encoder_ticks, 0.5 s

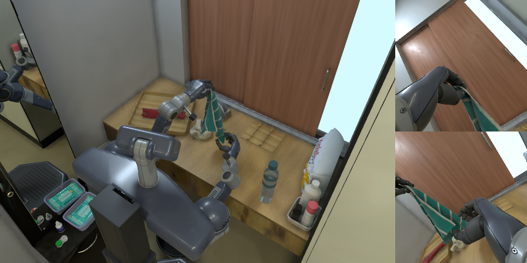R joints -73 28 70 103 38 -44 19, 547 52 1033, 33 93 -13, 94 -31 17, 34, tips 15 22 124, 21 71 125, 4 71 125, -13 72 122, -28 74 109. L joints 20 49 -22 111 16 -59 10, 614 168 1218, 83 -14 -54, -53 9 -84, 0, tips 15 -47 121, 22 -57 126, 4 -55 124, -13 -50 122, -27 -53 109. Torso joints 552. Base. Camera -410 -548 2235, 55 43 -72, 60 -80 -1
1213,2362,2842,3223,2483,1552,2265,34,15,22,124,21,71,125,4,71,125,-13,72,122,-28,74,109,2280,2602,1801,3309,2225,1373,2160,0,15,-47,121,22,-57,126,4,-55,124,-13,-50,122,-27,-53,109,552,0,0,2048

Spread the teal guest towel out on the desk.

1214,2362,2842,3223,2483,1552,2265,34,15,22,124,21,71,125,4,71,125,-13,72,122,-28,74,109,2280,2602,1801,3309,2225,1373,2160,0,18,-62,114,20,-42,120,4,-51,122,-13,-50,122,-27,-53,109,552,0,0,2048
